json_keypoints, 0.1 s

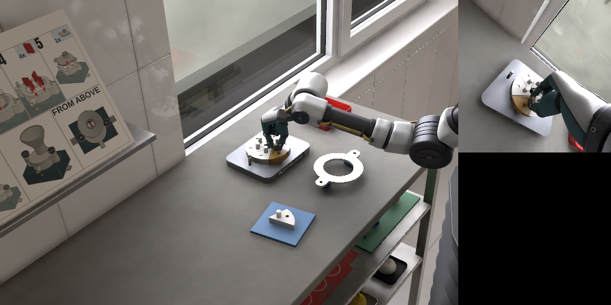R 566 -395 57, 0 0 -100, 91 -41 0, 0, tips 15 36 124, 17 57 126, 7 44 67, -10 40 59, -21 40 53. Base. Camera 272 897 972, 26 -78 -57, -96 -26 -8
{"arm": {"points": [566.5, -394.7, 177.0, 557.4, -391.1, 57.0, 575.6, -399.4, 57.0], "thumb": [15.3, 36.0, 124.3], "index": [16.6, 57.2, 125.8], "middle": [6.5, 43.6, 67.3], "ring": [-9.9, 40.1, 59.1], "little": [-21.3, 39.9, 53.5]}, "base": [0.0, 0.0, 0.000]}

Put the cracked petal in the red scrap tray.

{"arm": {"points": [566.5, -394.6, 191.5, 557.3, -391.0, 71.5, 575.5, -399.3, 71.5], "thumb": [16.2, 50.4, 119.1], "index": [18.8, 42.4, 119.9], "middle": [6.5, 43.6, 64.5], "ring": [-9.9, 41.3, 57.0], "little": [-21.1, 40.5, 51.7]}, "base": [-0.1, 0.0, 0.000]}
